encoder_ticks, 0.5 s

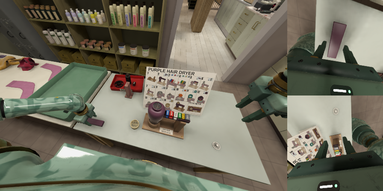R joints 103 71 -89 127 138 -117 7, 357 -303 335, -1 1 -100, -100 2 1, 48. L joints 43 77 -81 110 82 -66 -33, 307 405 41, 0 -2 -100, 100 -1 0, 55. Torso joints 393. Base. Head 12 52. Camera 121 16 643, 60 13 -79, 21 -98 0
3223,2857,1031,3493,3616,717,2123,48,2538,2926,1132,3299,2976,1301,1670,55,393,0,0,2048,2185,2640

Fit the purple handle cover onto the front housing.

3223,2856,1031,3492,3616,717,2123,48,2521,2902,1126,3274,2939,1321,1684,55,393,0,0,2048,2184,2640
